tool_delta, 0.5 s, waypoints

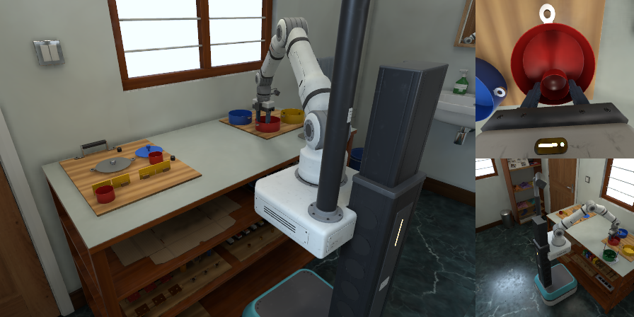R 123 495 1439, 0 100 0, 65 0 -76, 55. Base. Camera 541, 0 43 90, 100 1 0

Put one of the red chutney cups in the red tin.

R501500500501501500515 B500500500
